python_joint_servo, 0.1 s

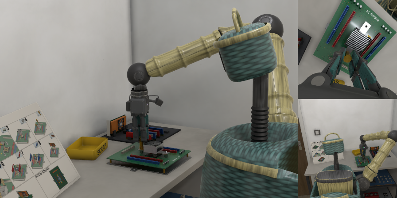R joints 160 40 24 114 -47 -69 14, 630 -297 97, -1 1 -100, -36 93 1, 22. Torso joints 404. Base. Camera -400 1155 642, 55 -81 -22, -83 -56 -3
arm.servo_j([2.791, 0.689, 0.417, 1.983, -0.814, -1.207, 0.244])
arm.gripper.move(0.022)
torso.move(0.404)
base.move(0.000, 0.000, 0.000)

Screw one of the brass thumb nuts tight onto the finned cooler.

arm.servo_j([2.809, 0.650, 0.380, 1.984, -0.787, -1.180, 0.378])
arm.gripper.move(0.020)
